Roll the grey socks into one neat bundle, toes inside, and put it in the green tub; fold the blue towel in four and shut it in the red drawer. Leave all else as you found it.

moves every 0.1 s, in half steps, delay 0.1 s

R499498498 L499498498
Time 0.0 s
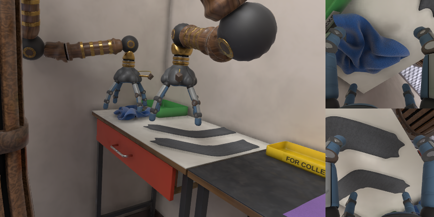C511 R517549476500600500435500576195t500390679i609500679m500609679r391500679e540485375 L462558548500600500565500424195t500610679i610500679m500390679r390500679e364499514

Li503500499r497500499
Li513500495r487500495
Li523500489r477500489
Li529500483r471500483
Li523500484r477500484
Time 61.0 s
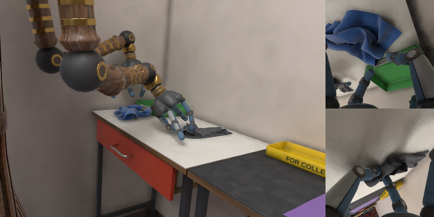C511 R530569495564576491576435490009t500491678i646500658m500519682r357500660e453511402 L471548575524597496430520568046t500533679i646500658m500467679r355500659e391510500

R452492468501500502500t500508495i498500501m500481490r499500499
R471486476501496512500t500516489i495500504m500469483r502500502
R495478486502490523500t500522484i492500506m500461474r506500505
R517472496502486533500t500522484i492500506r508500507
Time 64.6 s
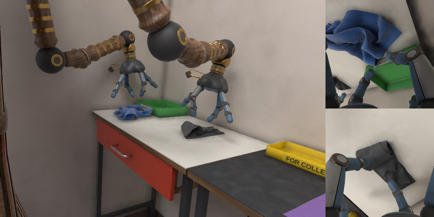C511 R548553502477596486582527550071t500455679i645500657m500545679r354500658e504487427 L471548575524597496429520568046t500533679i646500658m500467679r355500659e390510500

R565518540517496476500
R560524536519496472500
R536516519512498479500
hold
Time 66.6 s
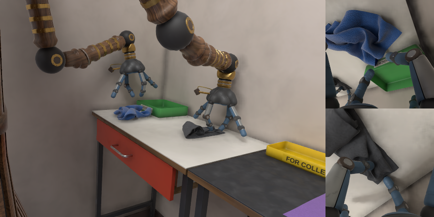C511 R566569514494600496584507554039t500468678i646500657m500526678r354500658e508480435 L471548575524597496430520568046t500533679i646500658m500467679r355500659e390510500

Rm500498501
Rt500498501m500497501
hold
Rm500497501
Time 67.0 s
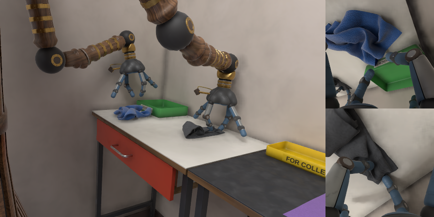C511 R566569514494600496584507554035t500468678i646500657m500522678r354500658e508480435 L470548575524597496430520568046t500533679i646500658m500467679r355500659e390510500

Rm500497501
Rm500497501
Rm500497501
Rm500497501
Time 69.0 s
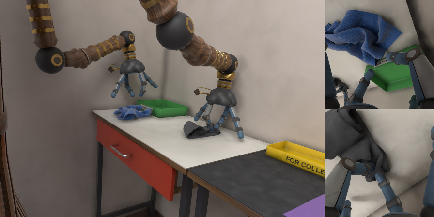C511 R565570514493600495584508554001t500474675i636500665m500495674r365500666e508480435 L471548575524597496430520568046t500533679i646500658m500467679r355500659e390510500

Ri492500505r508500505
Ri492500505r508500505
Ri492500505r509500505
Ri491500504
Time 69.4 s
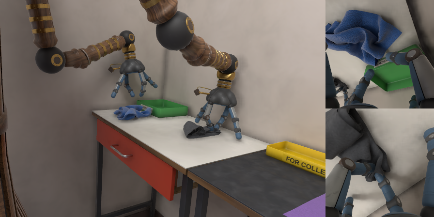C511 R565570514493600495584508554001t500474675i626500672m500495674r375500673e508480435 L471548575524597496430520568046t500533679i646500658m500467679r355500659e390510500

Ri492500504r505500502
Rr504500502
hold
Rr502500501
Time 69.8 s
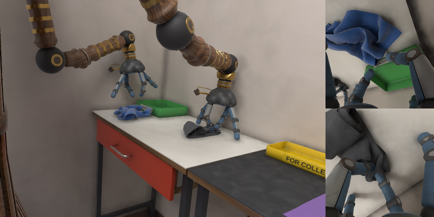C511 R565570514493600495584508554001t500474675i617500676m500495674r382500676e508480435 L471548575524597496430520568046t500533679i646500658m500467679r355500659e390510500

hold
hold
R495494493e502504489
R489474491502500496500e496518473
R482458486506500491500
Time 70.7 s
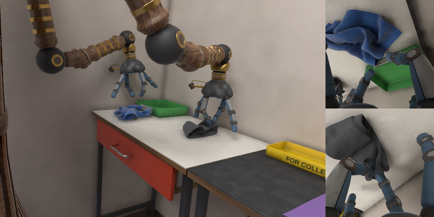C511 R560560511504600503584495554001t500474675i616500677m500495675r384500677e500492421 L471547575524597496430520568046t500533679i646500658m500467679r355500659e390510500

R442466463512500479500
R441478461512500479500
R439494460512500479500
R439508460514502478500
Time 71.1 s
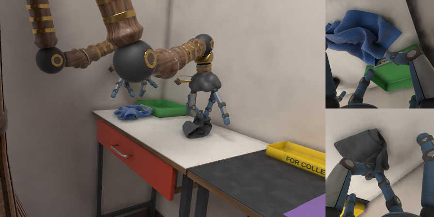C511 R549553504519597513582477553001t500474676i616500677m500495675r384500677e480504408 L471548575524597496430520568046t500533679i646500658m500467679r355500659e390510500

R445516463514500478500m500475481
R448522465514500478500
R454526469514502478500
R460522475511500480500
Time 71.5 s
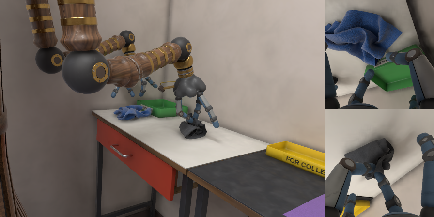C511 R538556496534591523577459549001t500474676i616500677m500495675r384500677e453511397 L471547575524597496430520568046t500533679i646500658m500467679r355500659e391510500

R477512485t500516491
hold
hold
hold
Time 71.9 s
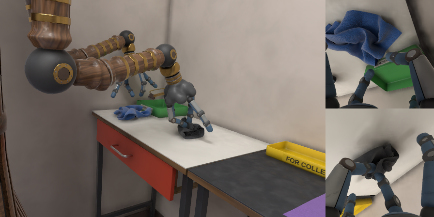C511 R533558493542587527573450547001t500474676i616500677m500495675r384500677e439512393 L470547575524597496430520568046t500533679i646500658m500467679r355500659e391510500

hold
hold
hold
hold
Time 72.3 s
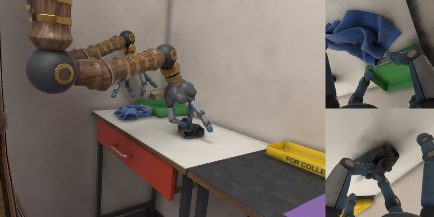C511 R533559493542587527573450547001t500474676i616500677m500495675r384500677e439512393 L471548575524597496430520568046t500533679i646500658m500467679r355500659e391510500

hold
R487500489
R474498481t500512494i507500497m500487488r493500497
R468498479t500503500i519500490m500512500r483500491
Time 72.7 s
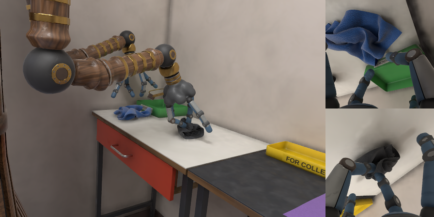C511 R531559492542587527573450547001t500474676i616500677m500495675r384500677e437512393 L471548575524597496430520568046t500533679i646500658m500467679r355500659e391510500

R471498479t500496502i522500486m500529504r477500486
R471500479t500493504i520500486m500534504
R472496481i513500490m500530503r487500490 L503498493
R478476483i509500493m500515501r490500492 L521492468500494503500
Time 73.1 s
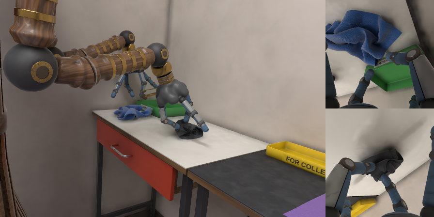C511 R524558488542587527573450547032t500470678i639500663m500522678r362500664e429511390 L471548575524597496429520568046t500533679i646500658m500467679r355500659e391510500

R487456482m500505501 L545484439497488507500
R501452480494488499500 L560482418497482510500
R514460475488474501500t500501499r499500499 L566486406497480510500
R530472466484460502500 L570490401497480510500
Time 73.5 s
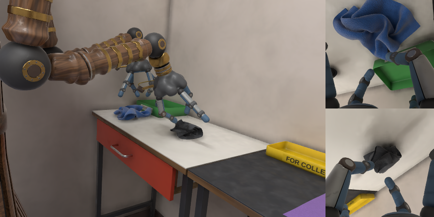C511 R523550484540587527569451553043t500469679i646500658m500531679r354500658e425510389 L481545561519598497422517560046t500533679i646500658m500467679r355500659e393510498

R543480460481448501500 L573492399499482508500e536494485
R552486456480444502500 L572494397499482508500
R557488452482444503500 L571498396499484508500
R559492448485442503500 L571500400499484508500
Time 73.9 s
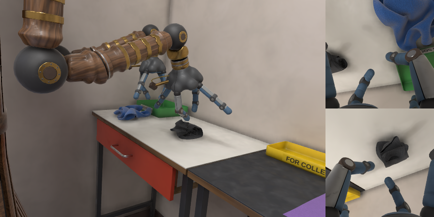C511 R532546475529592528542461582042t500470678i646500658m500531679r354500658e434511390 L496544539512599498413512547046t500533679i646500658m500467679r355500659e399509495

R561494447487442502500 L571500400497484507500
R559498448488442501500 L571502400499482506500
R557500449490442500500 L570504399500482507500
R554502452493440500500 L568508403500480510500
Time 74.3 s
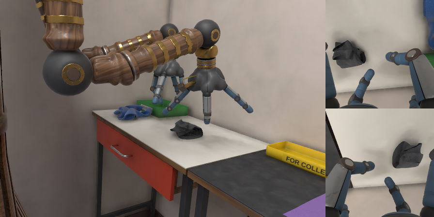C511 R545546464514595529502470595042t500470678i646500658m500531679r354500657e448512393 L513545516506600499406506534046t500533679i646500658m500467679r355500659e410506492

R551504454496442501500 L564510408499480508500
R547506459497452500500 L557514418499486506500e556474472
R541508464497462500500 L546514430500492503500
R521504478500480500500 L524508461
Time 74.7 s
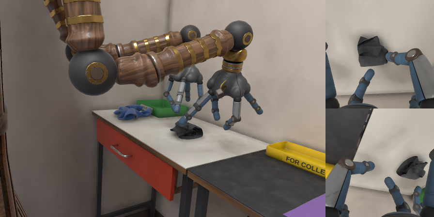C511 R557547454502595530464473589042t500470678i646500658m500531679r354500657e462511394 L527548497499600500402499522046t500533679i646500658m500467679r355500659e424500487

R504498492500494500500 L505502489
R494498502
hold
hold
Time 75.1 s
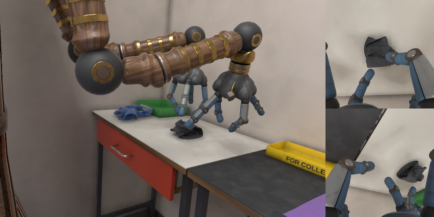C511 R558548452500595530458473587042t500470678i646500658m500531679r354500657e465510394 L529549493499600500402499521046t500533679i646500658m500467679r355500659e427499485

L498498501
R498498501 L498498504
R498498504
hold
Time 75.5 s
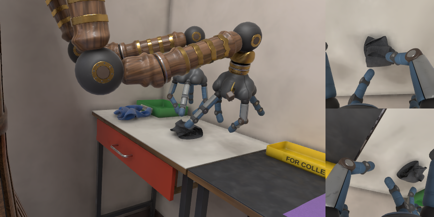C511 R558548452500595530458473587042t500470678i646500658m500531679r354500657e465510394 L529549494500600500402500522046t500533679i646500658m500467679r355500659e427499485

hold
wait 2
Lt500504502i498500502m500496502r501500500
Lt500522506i490500508m500478506r509500506
Lt500547507i477500516m500451506r521500514
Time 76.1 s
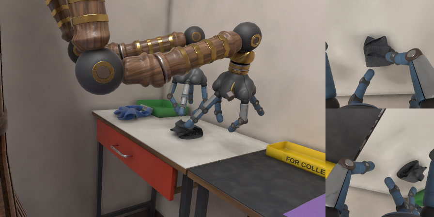C511 R558548453500595530458473587042t500470678i646500658m500531679r354500657e465510394 L529549494500600500402500522048t500534679i646500658m500466679r356500659e427499485

Lt500560501i470500517m500440500r522500513
Lt500548496i474500514m500444494r522500510
Lt500532493i484500507
Lt500517495
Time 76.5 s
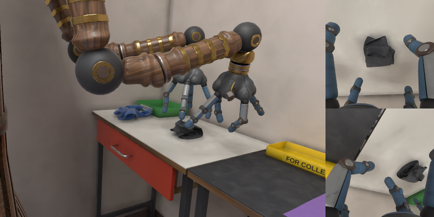C511 R558548453500595530458473587042t500470678i646500658m500531679r354500657e465510394 L529549494500600500402500522168t500594684i617500676m500407683r383500677e427499485

Lt500509497
hold
hold
L500526500t500488500i494500500m500505500r506500500
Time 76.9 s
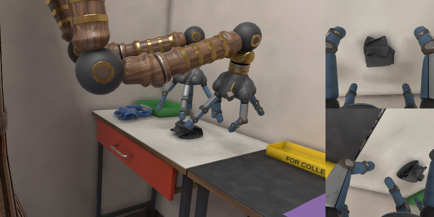C511 R558548453500595530458473587042t500470678i646500658m500531679r354500657e465510394 L529549494500600500402500522195t500611679i610500679m500391679r390500679e427499485

L503552500500504500500t500486500i489500500m500511500r511500500
L501560502502506499500i488500500m500511500r511500500
L501556502500504497500t500493500i489500500m500511500r510500500
L500548500499502498500t500495500i489500500m500511500r511500500
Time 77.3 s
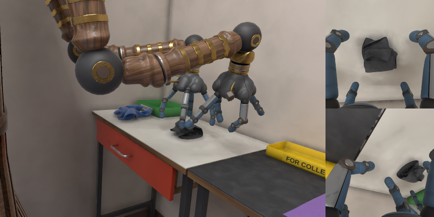C511 R558548453500595530458473587042t500470678i646500658m500531679r354500657e465510394 L530558494499600500403499524178t500598679i599500679m500400679r400500679e426499486

L500538500t500495500i489500500m500511500r511500500
L500530500t500495500i489500500m500511500r510500500
L498524501t500493500i489500500m500511500r511500500
Lt500492500i489500500m500511500r511500500
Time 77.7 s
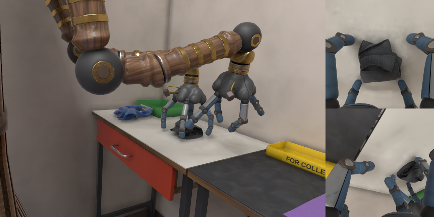C511 R558548453500595530458473587042t500470678i646500658m500531679r354500657e465510394 L530567494500600500403500525158t500592679i586500679m500413679r413500679e426499486

L496502501t500492500i488500500m500511500r511500500
Lt500492500i488500500m500511500r511500500
L497498500t500491500i488500500m500511500r511500500
Lt500491500i488500500m500512500r511500500
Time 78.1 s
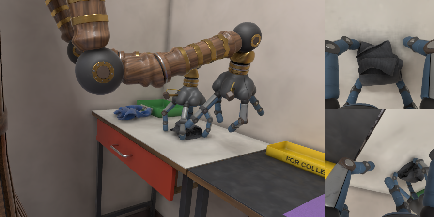C511 R558548453500595530458473587042t500470678i646500658m500531679r354500657e465510394 L530569494500600500403500525135t500582679i572500679m500427679r426500679e426500486

Lt500491500i488500500m500512500r512500500
Lt500491500i488500500m500512500r512500500
Lt500489500i488500500m500513500r513500500
Lt500488500i487500500m500513500r513500500
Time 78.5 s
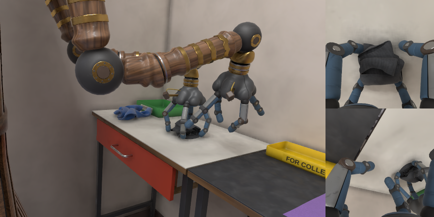C511 R558548453500595530458473587042t500470678i646500658m500531679r354500657e465510394 L530569494500600500403500525110t500570679i559500679m500440679r440500679e426499486

Lt500488500i494500500m500506500r507500500
Lt500488500i494500500m500506500r506500500
Lt500487500r505500500
Lt500496499i491500498m500510498r510500498
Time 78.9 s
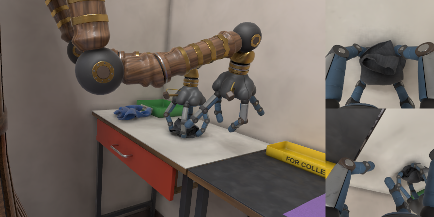C511 R558548453500595530458473587042t500470678i646500658m500531679r354500657e465510394 L530569494500600500403500525085t500555679i549500679m500451679r450500680e426499486

Lt500488496i477500492m500524492r524500492
Lt500482493i467500487m500533487r532500487
Lt500486496i478500492m500521492r521500492
Lt500495499i493500499m500506499r506500499
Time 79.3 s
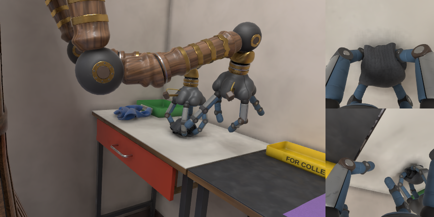C511 R558548453500595530458473587042t500470678i646500658m500531679r354500657e465510394 L530569494500600500403500525049t500540676i529500673m500472673r471500673e426499486

L497496500t500502503i503500504m500497504r497500504
L497478500t500503502i504499504m500495504r496500504
L498458501t500503502i504500503m500495503r496500503
L498442501i503500502m500496502r497500502
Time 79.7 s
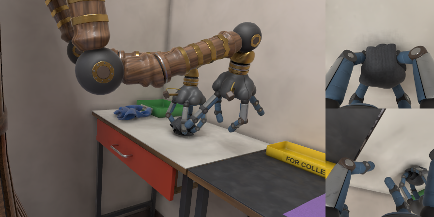C511 R558548453500595530458473587042t500470678i646500658m500531679r354500657e465510394 L530567494500600500403500525042t500537676i525500675m500475674r474500675e426500486

L497432500t500502502i503500502m500497503r497500502
L497424500t500502501m500497502
L498426501i502500501r498500501
L498454501
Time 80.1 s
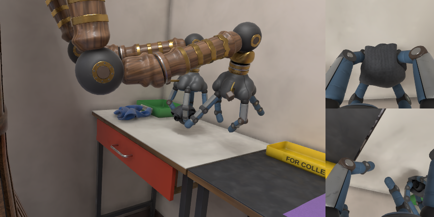C511 R558548453500595530458473587042t500470678i646500658m500531679r354500657e465510394 L530553494500600500403501525050t500540678i530500677m500470678r470500677e427499486

hold
hold
Lt500500501m500499501
hold
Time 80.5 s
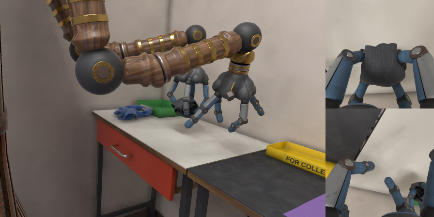C511 R558548453500595530458473587042t500470678i646500658m500531679r354500657e465510394 L530547494500600500403500525052t500541678i531500678m500469678r468500678e428498486

Li501500501
Li500500501
hold
Lm500501500r500500501
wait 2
Lt500499500
L494496509
L485490538r501500500
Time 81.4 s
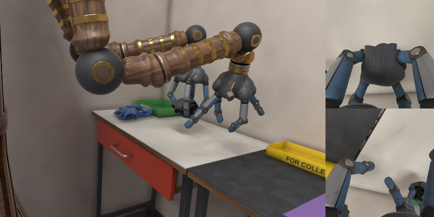C511 R558548453500595530458473587042t500470678i646500658m500531679r354500657e465510394 L530547494500600500403500525052t500540679i531500679m500469679r468500679e428498486

L479486567i499500500m500501500
L475486589500496500500
L470488600
L468490604500496500500t500499500i498500500r502500500e497500524
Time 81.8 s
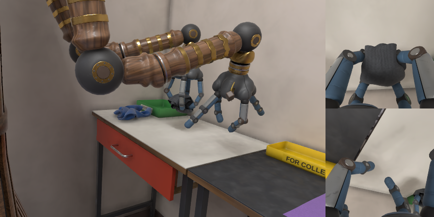C511 R558548453500595530458473587042t500470678i646500658m500531679r354500657e465510394 L526545510500600500403500523051t500540679i531500679m500469679r468500679e426499490

L468494606
L468496606m500501500
L468496606503498500500t500499500
L469498608503496500500m500502500
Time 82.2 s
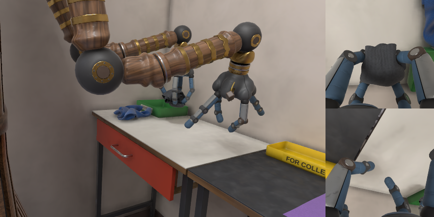C511 R558548453500595530458473587042t500470678i646500658m500531679r354500657e465510394 L519544534500600499402500522050t500539679i530500679m500469679r469500679e425500496

L469500608500496500500i498500499
L469502608500496500500r502500499
L469502608
L468504606502498499500
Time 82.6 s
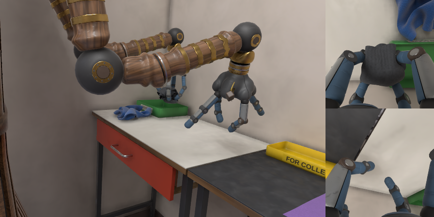C511 R558548453500595530458473587042t500470678i646500658m500531679r354500657e465510394 L513545558500600499402500519048t500539679i529500679m500471679r470500679e426498504

L468508604502496499500t500499500
L470512602
L471516594503496500500
L477520578
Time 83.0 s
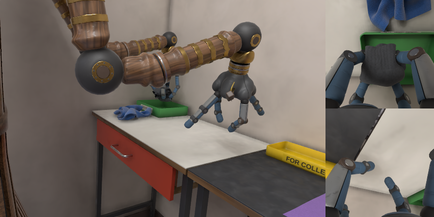C511 R558548453500595530458473587042t500470678i646500658m500531679r354500657e465510394 L506547581500600499402500517048t500538679i529500679m500471679r470500679e427495514

L483528559
L488540535
L493550515
L497554502
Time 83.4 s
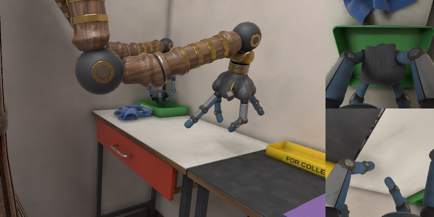C511 R558548453500595530458473587042t500470678i646500658m500531679r354500657e465510394 L503555592500600499401500516048t500538679i529500679m500471679r470500679e428492521

L499554498
L498550497
L498538497e506496498
L499518498e509496499
